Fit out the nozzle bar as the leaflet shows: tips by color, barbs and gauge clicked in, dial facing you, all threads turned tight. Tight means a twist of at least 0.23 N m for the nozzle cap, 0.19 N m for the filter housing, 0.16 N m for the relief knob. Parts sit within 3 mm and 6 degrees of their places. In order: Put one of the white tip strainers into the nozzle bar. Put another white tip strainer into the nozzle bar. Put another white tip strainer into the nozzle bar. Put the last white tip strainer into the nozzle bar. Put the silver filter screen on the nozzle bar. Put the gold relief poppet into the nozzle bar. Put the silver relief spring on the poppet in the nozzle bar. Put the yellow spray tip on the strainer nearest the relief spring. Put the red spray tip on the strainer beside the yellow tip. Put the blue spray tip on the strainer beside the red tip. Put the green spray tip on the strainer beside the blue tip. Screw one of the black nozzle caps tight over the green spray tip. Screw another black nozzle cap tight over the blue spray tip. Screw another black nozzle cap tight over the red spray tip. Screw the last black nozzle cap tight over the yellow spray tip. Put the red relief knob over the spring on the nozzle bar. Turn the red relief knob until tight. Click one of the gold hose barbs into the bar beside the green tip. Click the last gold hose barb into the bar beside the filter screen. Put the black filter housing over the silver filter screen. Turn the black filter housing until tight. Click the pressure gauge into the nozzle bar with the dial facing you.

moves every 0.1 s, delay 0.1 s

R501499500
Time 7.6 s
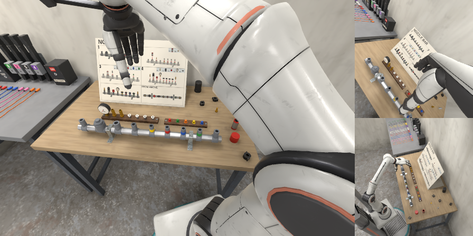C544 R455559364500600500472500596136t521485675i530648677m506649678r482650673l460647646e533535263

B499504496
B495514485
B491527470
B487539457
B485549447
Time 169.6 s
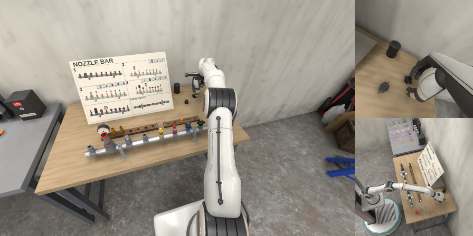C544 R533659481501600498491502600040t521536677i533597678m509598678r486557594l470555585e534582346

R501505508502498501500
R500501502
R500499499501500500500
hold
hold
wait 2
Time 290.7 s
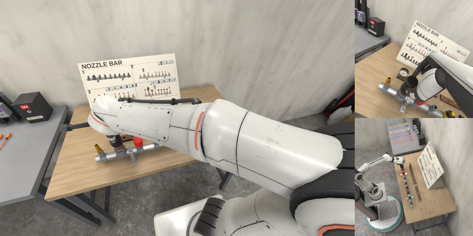C544 R430624349480598506473489596025t522535676i522599678m509564589r485561579l468559572e539536261

R501515500
R501513500
R501511499
R501507499
hold
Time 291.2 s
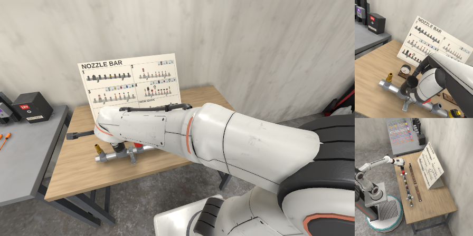C544 R430631349480598506473489595025t522535676i522598678m509564589r485561579l468559572e537535262

hold
Rt500507499i501493499
R501502501t500501500i500499500
R501502501500499500500t500499500i500501500
Rt500499500i500502500
Rt500498500i500502500
R501498500t500498500i500503500
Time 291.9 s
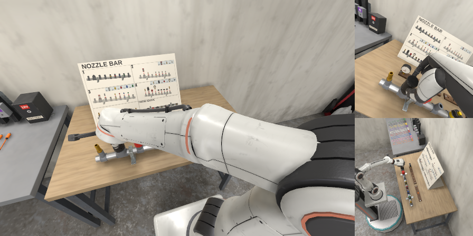C544 R430632349480598506472489595028t522533677i522600678m509564589r485561579l468559572e537535262

R502492500t500492500i500507500m500499505r500499502l500499502
R503485500t500490500i500509500m500497510r500497509l501497508
R503481499m500498512r500498506l501498505
R503482499500501499500m500500509r501496506l502497505
R502489499m499501506r500497505l502498504
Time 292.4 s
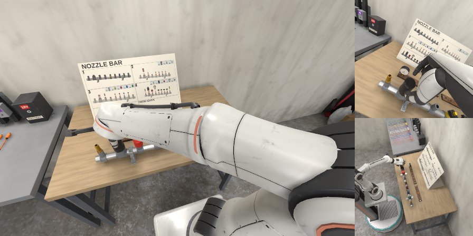C544 R431624349480598506472488595042t522522677i522610678m509561601r486558587l469556578e540536260

Ri500501500
Rm500500502r500500503l500500503
Rr500501502
Rm500500501r500501502l500500502
Rt500496501i501506501m500500506
Rt499485502i504518502m498507532
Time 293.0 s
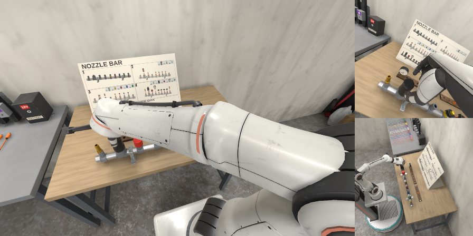C544 R431624349480598506472489595045t522521677i522613678m509562607r486557593l470555584e540536260

Rt500472501i507527501m498539562
Rt500470498i506525499m500575561r500500501l501501500
Rt500479497i504515498m502569535
Ri505509498m502547508l500501501
Rm501520500
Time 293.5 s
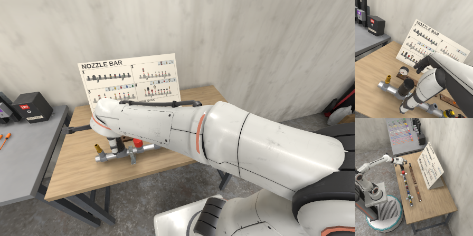C544 R431624349480598506472489595136t521485675i531646678m509640679r486557594l470555584e540536260

Ri503503499m500509499
Rt500502501i501496501m500497500
R500498501499495498500t500508502i500490501m500489500
R499498501498490494500t500512502i500487501m500488500
R498497501498485490500t500513501i500490500m500489500
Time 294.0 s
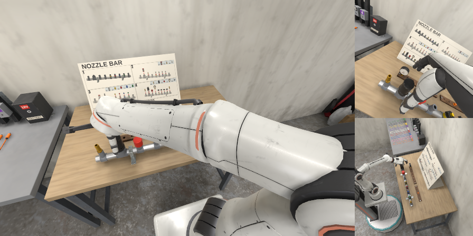C544 R431623349486599502462493592122t521493677i533635679m509637678r486557594l469556585e539535261

R497497501499481489500i500490500m500489500
R497497501499483490500i500490500m500488500
R499499500500487493500i500490500m500488500
R500499500500493497500t500502498i500490500m500488500
R501499500500498499500t500508499i500490499m500488499
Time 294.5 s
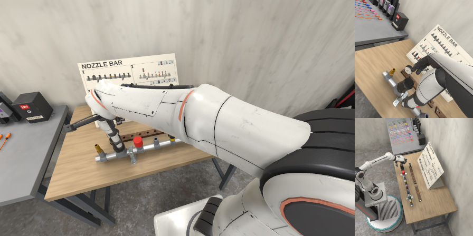C544 R430623349500600500441500581098t521501677i533621679m509620678r486557594l469556585e534535264

Rt500510500i500490500m500495500
Rt500511500i500495500m500495500
Rt500512500i500496500
Rt500511500m500497500
Rt501504500i500495500m500496500r500500499l501500499
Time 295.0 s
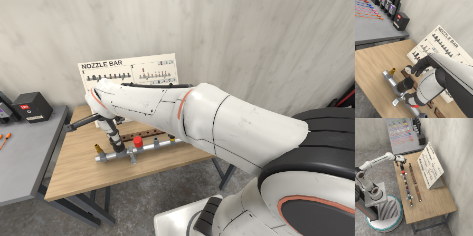C544 R430623349500600500441500581070t521519677i533611678m509611678r486557594l469556585e534535264

Rt501520497i499488498m500488497r500501497l501500497
Rt500502500i500501500m500501500r500501500l501500500
Rr500500501l500500501
Rm500506501
hold
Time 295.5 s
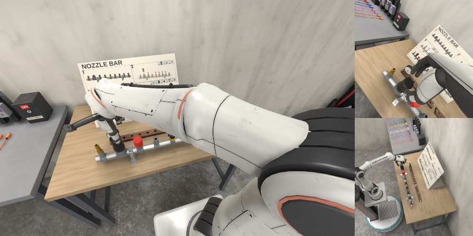C544 R430623349500600500441500581066t521523677i533610678m509610678r486557594l470556585e534535264

hold
R501500500
R499504501
R497509501
R498514501
R500516500
R501515500
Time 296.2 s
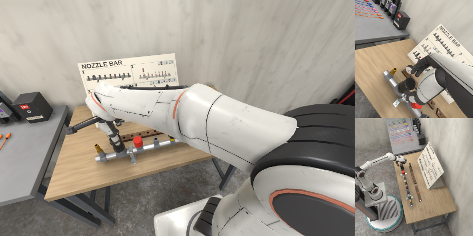C544 R429627349500600500441500581066t521523677i533610678m509610677r486557594l470556585e531535266

R501512499
R501507500
hold
hold
hold
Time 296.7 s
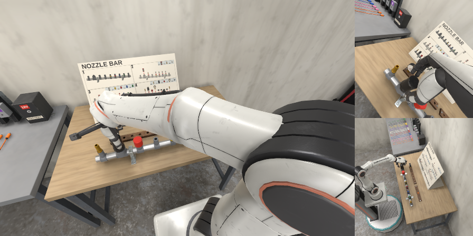C544 R429632349500600500441500581066t521523677i533610678m509610677r486557594l470556585e530535266

Rt500507500i500495500m500496500
hold
Rt500507500i500495500m500496501
Rt500505500i500495500m500496501
Rt500504500i500495500m500495500
Rt500504500i500495500m500494500
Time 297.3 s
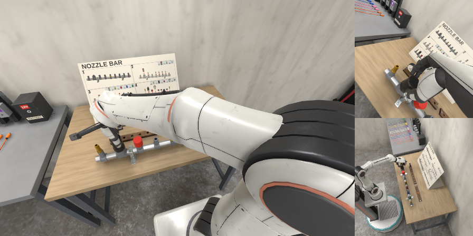C544 R429632349500600500441500581049t521532677i533602678m509603678r486557594l470556585e530535266

Rt500499500i500495500m500494500
Ri500495500m500495500
Ri500495500m500494500
Ri500495500m500494500
Rt500503500i500499500m500499500
Rt501510498i500497499m500497498r500500498l500500498
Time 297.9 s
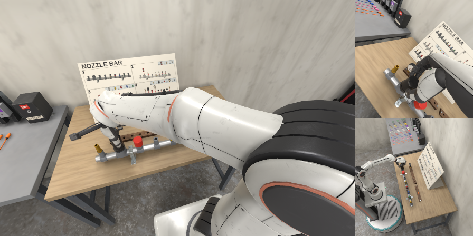C544 R429632349500600500441500581043t521531677i534595678m509595679r486557594l470556585e530535266

Rt501518497i499493498m500493497r500500496l501500496
Rt501521495i499490497m500490496r500500496
Rr500500496l501501496
Rt501520495i499489497m499489496r500500496l501501496
Rr500500496
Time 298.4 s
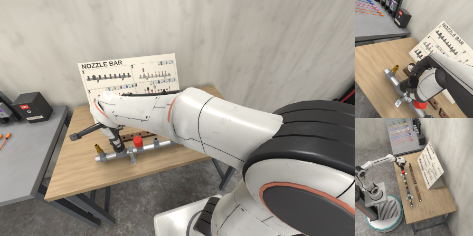C544 R429632349500600500441500581039t521534676i534594678m509594678r486557587l470557578e531535266

Rr500501496l500501497
Rr499501496l500501497
R501499500500506500500
R501499500500516500500t502520496r499501497l500501497
R501499500500522500500
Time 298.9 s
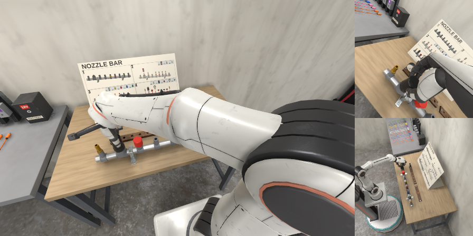C544 R429632349500600500450500587039t521534676i534594678m508594678r486558582l469558574e530535267

R501499500500525500500
R500499500500528500500r500502499l500501499
R500500500500536499500
R500500501500545499500
R500500501500549499500r500502499
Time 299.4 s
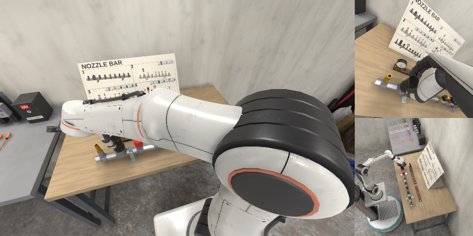C544 R429632349499600500512500599039t521533677i534593678m508594678r486560580l469560572e519535273

R500500501500551499500
R501500501500552499500
R501500502499552499500
R501500502499554499500t504521495i498491498
R502500502499554499500
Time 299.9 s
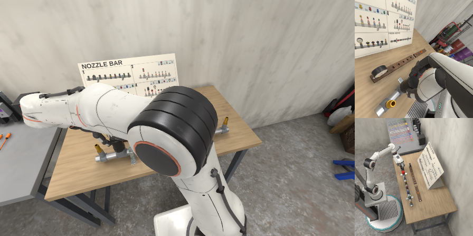C544 R430632350499600501594500535039t519533677i534593678m508594678r486561579l469560572e493544286

R502500501499553500500
R502501501499553500500
R502501502498554500500t506521495
R502501502498552501500
R502501502499549501500
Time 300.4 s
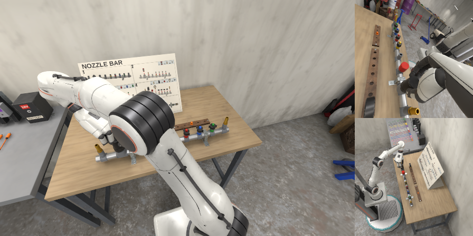C544 R430632349500600501586500448038t519534676i534593678m508595678r486561579l469560572e482555302

R503500502499545501500
R503500502500542501500
R503501502500541502500
R503500502500540502500
R503500502500529502500
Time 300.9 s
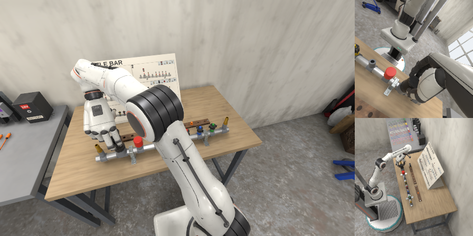C544 R430632349502600500522500402038t520534676i534593678m508595678r486561579l469560572e489554308

R503500502500513502500t506520496i498489497
hold
hold
Rt504514497i499492498m501492498
R503500502501499501500t501504499i500498499m500498499
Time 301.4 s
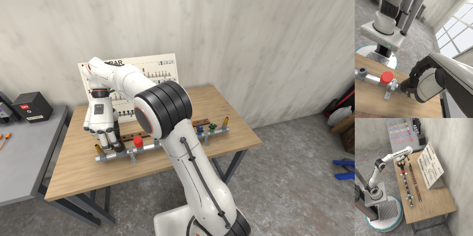C544 R430632349500600499510499401039t520534676i534594678m508595678r486561579l469560572e491553308

Rt500499500i500501500m500501500
Rt500499500i500501500
R502500502500499500500t500498500i500501500m500501500
R501500501500496500500t500497500i500502500m500501500
R501500500501481501500t500495500i500508500m500505499r500499502l500499502
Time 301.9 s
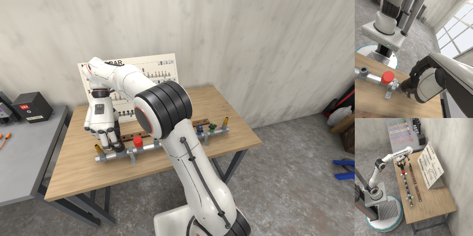C544 R430632349501600500513499401045t520532676i534597678m508600679r486561579l469560572e491553308

R501500500500466501500t501497500m501505499r500496505l501497504
R500499499500460500500t501499500r500497509l501497508
R500499499500458499500i500501500m501501500r500499505l501499504
R500499498500457499500m500499500r500500503l500500502
R500500498500454499500r500500503l500500502
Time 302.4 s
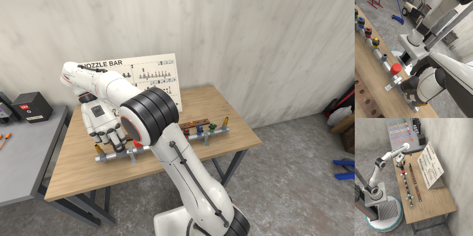C544 R430632349499600500576501434053t521530676i534604678m509604678r486558587l469557579e483556304

R500499498501450499500
R500499499501449499500r500500503l501500502
R500498499501448499500r500500503l501500502
R501498499501449499500r500500503l500500502
R501498498500448500500l500500502
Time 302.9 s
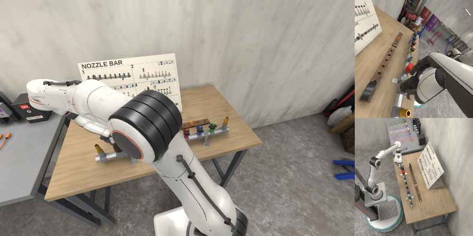C544 R430632349500600500597500524053t521530676i534604678m509603678r486558593l469556583e489547290

R500498498500448500500l500499502
R500498498501448500500r500499501l501499501
R500499498501448500500l501499501
R501499498501448501500
R501498498500450501500
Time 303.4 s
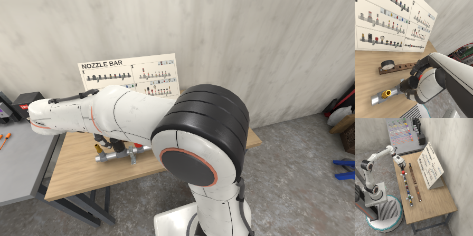C544 R430633349501600499525500597053t521530676i534604678m509603678r486557594l470555585e512536276

R502498498500453501500
R501498499501458502500
R501498499501465502500
R501499499500468501500
R502499500500473501500
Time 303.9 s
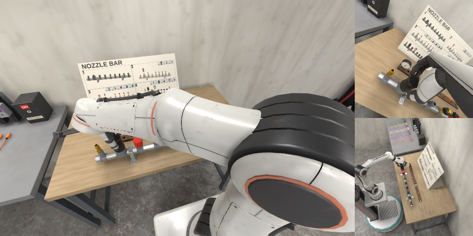C544 R429633349502600500460501592053t521530676i534604678m509603678r486557594l470555585e528534268

R502498500500478502500
R501498500500480502500
R502499501500481501500
R502499501500481501500
R501499500500481501500
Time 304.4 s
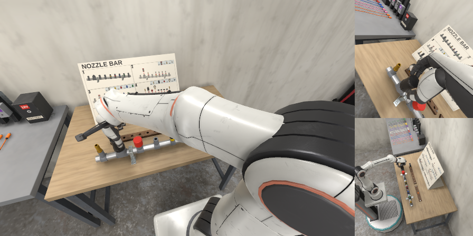C544 R430632349501600500428501569053t521530676i534604678m509603678r486557594l470555585e530535266

R501499501500482501500
R501499501499481501500
R501500500499481501500
R501499500499481501500
R501499501499480501500
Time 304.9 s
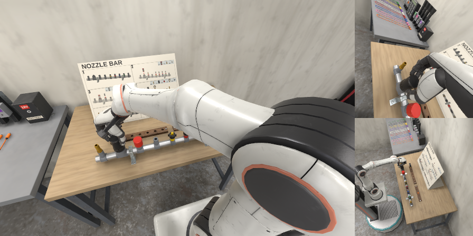C544 R430632349501600500408501539053t521530676i534604678m509603678r486557594l470555585e528534269

R501500501499476501500
R501500500500473501500
R501499500500472500500
R501499500499469500500
R501500500498463500500
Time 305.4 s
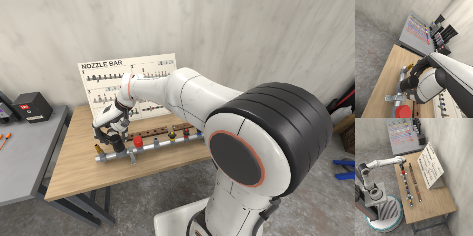C544 R429632349500600501401500488053t521530676i534604678m509603678r486557594l470555585e520535279

R501501501498457499500
R500501500499453499500
R500500500499450499500
R501500500498451499500
R501501500498456498500
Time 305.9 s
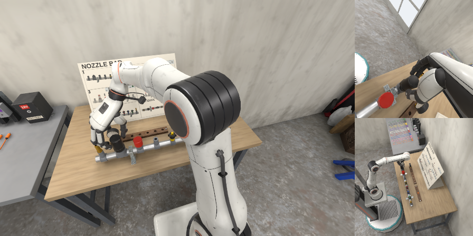C544 R429632349498600501447500415053t521530676i534604678m509603678r486557594l470555585e504544299

R500501500499475498500
hold
hold
R502499499499500499500
hold
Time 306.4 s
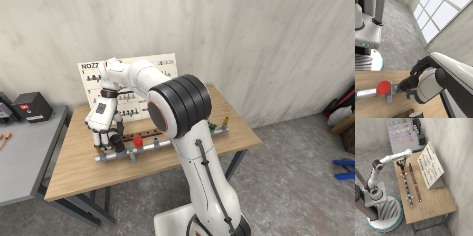C544 R429632349500600500468500405053t521530676i534604678m509603678r486557594l470555585e499547304

hold
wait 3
R502498498
hold
hold
hold
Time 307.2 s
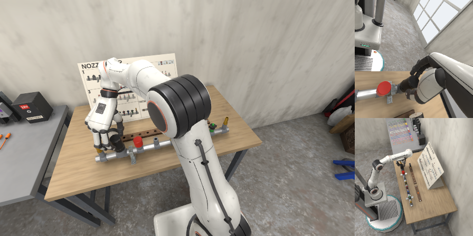C544 R429632348500600500468500405053t521530676i534604678m509603678r486557594l470555585e499547304

Rt501503500i500496500m500497500
Rt501504500i500495500m500495500
Rt500504500i500495500
Rt500503500i500495500m500496500
Rt500498500i500495500m500496500
Rt500498500i500494500m500496500
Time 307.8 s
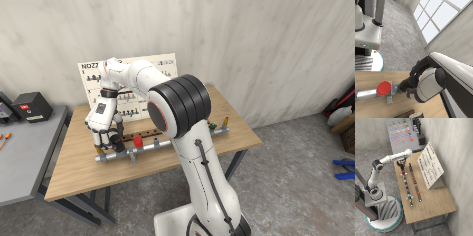C544 R429632348500600500468500405043t521533676i534596678m509597678r486557594l470555585e499547304

Rt500501500i499499500m501500500
Rt501510499i499496499m500497499r500501497l500501498
Rt501517497i499493498m500494498r500500496l501500496
Rt501520496i499490497m499491497r500500496l501501496
R501499500500505500500r500500496l501501496
R501499500500522500500t501520496i498488497m500490497r500500496l501501496
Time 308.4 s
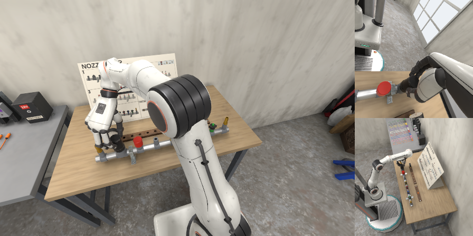C544 R429632348501600500465500406039t521535676i534595678m508595678r486557589l470556580e500547303

R501499500501538501500r500500496
R502499499501546501500r499501496l500501497
R502499499501550501500r499501496l500501497
R502499500501549502500
R502498500502545502500t503520495r500501497l500501497
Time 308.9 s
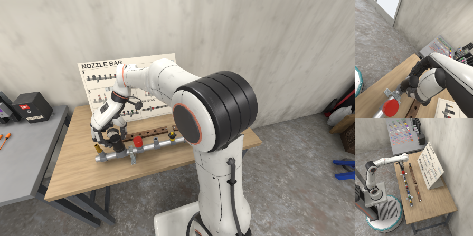C544 R429632348501600499404501471038t520535677i534594678m509595678r486557583l470558575e515537287

R502498500502540501500
R502498500502533501500
R502498500502528501500r500502498l500501499
R502498499502526501500
R502498499501525501500
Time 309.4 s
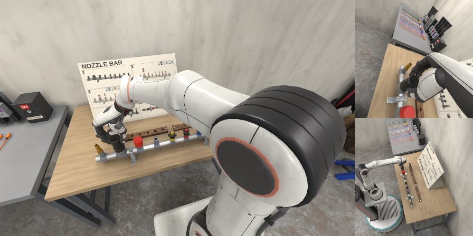C544 R429632348500600499403500525038t520536676i534595678m509595678r486560580l469559572e525535271

R501498499501522500500t503519496r499502499
R501498499501520500500
R502498499501519500500
R501498499501518500500
R501498499501518499500
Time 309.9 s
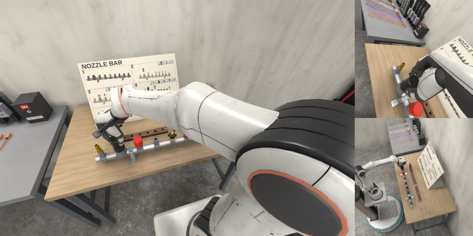C544 R429633348500600499422500563038t520536677i534595678m509596678r486561579l469560572e530535266

R501498499501519499500
R501498499501519500500
R501498499501519500500
R501498499500519499500t505519495
R501498499500520499500
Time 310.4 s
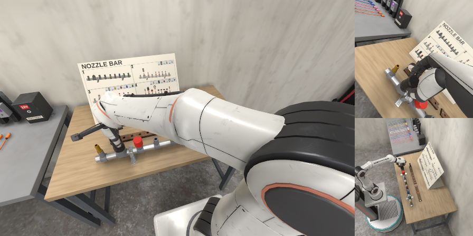C544 R429633349499600499446500584038t520536676i534595678m509596678r486561579l469560572e530535266

R501499498501526499500
R501498498501531499500
R500498499500533499500
R500499499500539499500
R500498499500546499500
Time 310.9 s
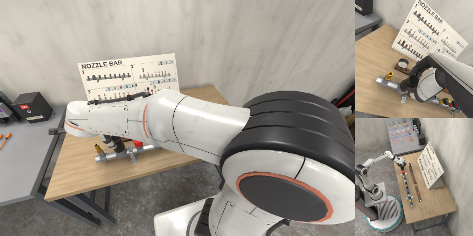C544 R430633349499600500504500600038t522536676i534595678m509596678r486561579l469560572e521535272

R500498499500549499500
R500499499500551499500
R500499499499552499500
R500499499499552499500
R501499500499551499500t502518496
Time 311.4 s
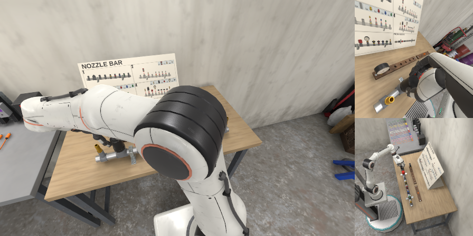C544 R430632349499600501584500554038t522536676i534595678m509596678r486561579l469560572e496542283

R501499500499551499500
R501499500499551500500
R501499499499551500500
R501499499499551501500
R501500499499551501500
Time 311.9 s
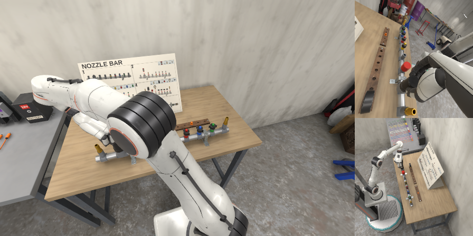C544 R430632348500600502592500461038t522535677i534595678m509595678r486561579l469560572e482554299

R501499499498547501500
R501499500499543501500
R502499500499541501500t501520495
R502499499499541501500
R501499499500540502500
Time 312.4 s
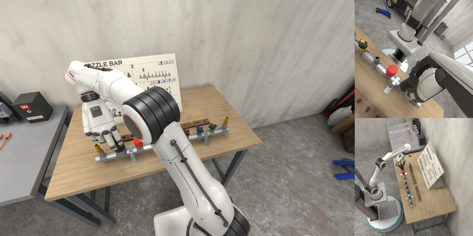C544 R430633348501600500526500403038t521535676i534594678m509595678r486561579l469560572e487555308

R501499499500526502500
R501499499499509502500
hold
R501499499500500501500
hold
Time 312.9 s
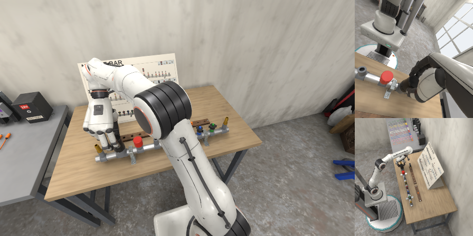C544 R429633348500600500510500401038t521535676i534594678m509595678r486561579l469560572e491553307

Rt502516497i499491498m500492498
Rt501506499i499497499m500497499
Rt500499500i500501500m500501500
R501499500500499500500t500499500i500501500
Rt500499500i500502500m500502500
Rt500498500i500502500m500502500
R502499499500497500500t500495500i499506500m500506500r500499501l500499501
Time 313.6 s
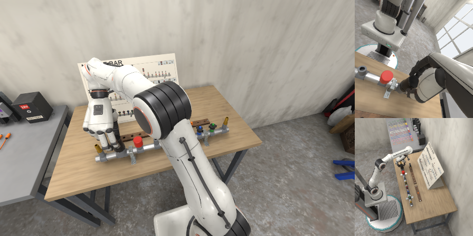C544 R429632348500600500512500401045t521532677i534598678m509598678r486561579l469560572e491553308

R502499499500484500500i499506500m500506500r500498506l501497504
R501499499500468500500t500498500r500498505l501497508
R501500499500460500500t500501500r500498508l500499505
R501500499501459499500r500500505l500500503
R501499499501457499500r500501505l501500502
